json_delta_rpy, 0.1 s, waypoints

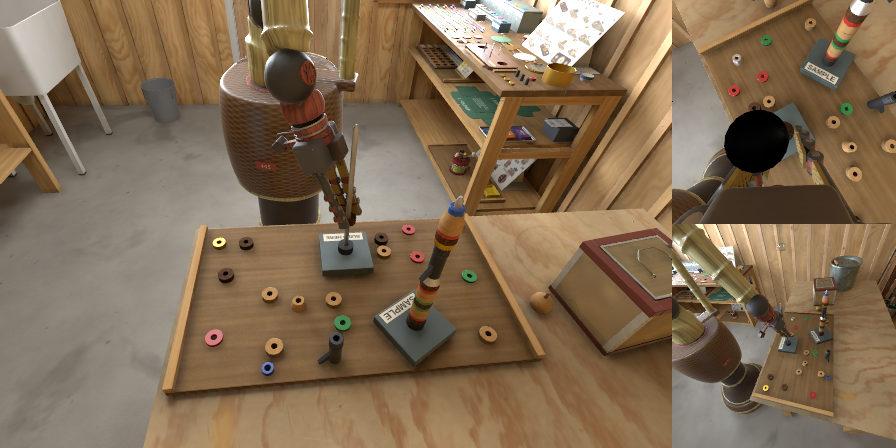R 486 274 141, 6 38 -92, 99 -17 -1, 31. Camera 1018 332 622, -72 -10 -69, -18 98 4

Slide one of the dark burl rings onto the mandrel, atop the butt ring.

{"arm": {"position": {"x": 0.0, "y": 0.0, "z": -40.0}, "rotation": {"roll": -0.9, "pitch": 0.1, "yaw": 0.0}, "grip": 0.19}}
